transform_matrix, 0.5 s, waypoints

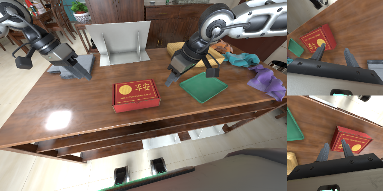R 384 -189 175, 19 19 -96, -50 86 7, 40. L 467 163 191, -1 -35 -94, 60 75 -28, 61. Base. Head -12 50. Camera 115 -16 440, 63 -13 -77, -20 -98 0
right matrix: -0.844 -0.502 0.186 0.384 -0.472 0.862 0.185 -0.189 -0.254 0.069 -0.965 0.175; gripper: 0.040
left matrix: -0.802 0.597 -0.012 0.467 0.564 0.750 -0.345 0.163 -0.197 -0.284 -0.939 0.191; gripper: 0.061
base: 0.000 0.000 0.000
head: -0.202 0.878

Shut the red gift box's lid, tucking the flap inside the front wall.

right matrix: -0.801 -0.572 0.177 0.383 -0.539 0.817 0.204 -0.212 -0.261 0.068 -0.963 0.181
left matrix: -0.802 0.597 -0.011 0.467 0.563 0.751 -0.344 0.163 -0.197 -0.283 -0.939 0.191
head: -0.200 0.878
